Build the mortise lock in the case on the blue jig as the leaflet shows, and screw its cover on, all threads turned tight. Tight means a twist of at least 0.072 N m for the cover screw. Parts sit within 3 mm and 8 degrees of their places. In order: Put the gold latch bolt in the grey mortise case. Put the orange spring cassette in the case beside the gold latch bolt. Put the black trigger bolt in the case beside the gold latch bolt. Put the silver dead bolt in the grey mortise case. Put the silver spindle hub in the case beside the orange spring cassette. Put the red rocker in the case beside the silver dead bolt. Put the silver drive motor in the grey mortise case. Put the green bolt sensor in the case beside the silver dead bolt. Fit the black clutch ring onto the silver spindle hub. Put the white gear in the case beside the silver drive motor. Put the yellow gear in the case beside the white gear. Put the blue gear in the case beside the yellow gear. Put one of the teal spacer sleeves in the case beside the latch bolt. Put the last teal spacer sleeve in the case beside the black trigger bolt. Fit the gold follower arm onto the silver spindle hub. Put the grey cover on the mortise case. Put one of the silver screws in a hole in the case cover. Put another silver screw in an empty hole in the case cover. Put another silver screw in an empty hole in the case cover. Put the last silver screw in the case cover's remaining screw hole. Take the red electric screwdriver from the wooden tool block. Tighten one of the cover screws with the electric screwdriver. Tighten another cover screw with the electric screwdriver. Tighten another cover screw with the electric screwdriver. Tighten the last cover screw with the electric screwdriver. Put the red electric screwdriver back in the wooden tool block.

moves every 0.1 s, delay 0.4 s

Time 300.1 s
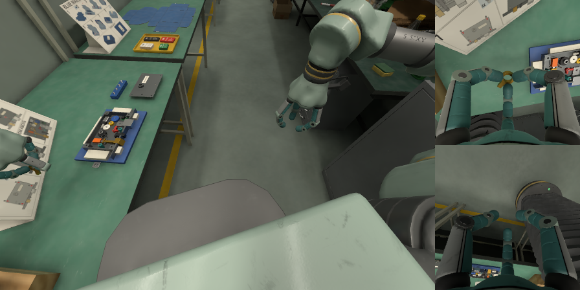C555 R552589337500600500468500405035t500474647i522513647m478513647e617538313 L375599307483598514470482594018t500518632i515492633m486493632e354544236

L507528571
L503533555
L501530534
L500523517
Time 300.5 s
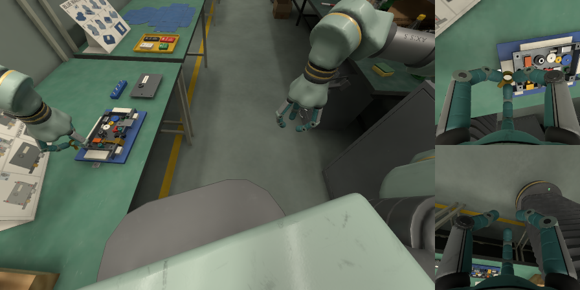C555 R552589337500600500468500405035t500474647i522513647m478513647e617538313 L383607331482597514470481594018t500518632i515492633m486493632e361548260

L499512506
L499505501
L499501500
hold
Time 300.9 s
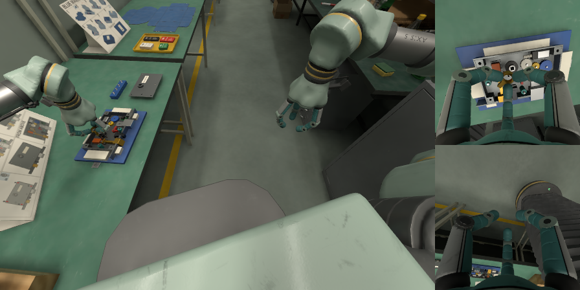C555 R552589336500600500468500405035t500474647i522513647m478513647e617538312 L385616350483598514470482594018t500518632i515492633m486493632e371553276

hold
hold
hold
hold
